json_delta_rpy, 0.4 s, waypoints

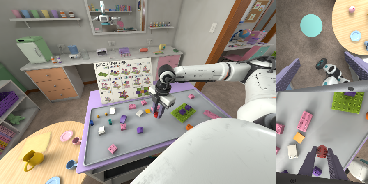R 337 -339 84, 0 1 -100, -100 2 0, 30. L 254 500 179, 0 0 -100, 84 -55 0, 128. Base. Head -37 40. Camera 138 -51 531, 61 -46 -65, -60 -80 0

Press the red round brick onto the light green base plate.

{"right": {"position": {"x": -23.7, "y": -110.1, "z": -12.5}, "rotation": {"roll": -0.5, "pitch": 0.2, "yaw": 0.0}, "grip": 0.00}, "left": {"position": {"x": 0.0, "y": 0.0, "z": 0.1}, "rotation": {"roll": 0.1, "pitch": 0.0, "yaw": 0.0}}, "base": {"forward": -0.1, "left": 0.0, "turn_left": 0.0}, "head": {"pan": 0.1, "tilt": 0.0}}
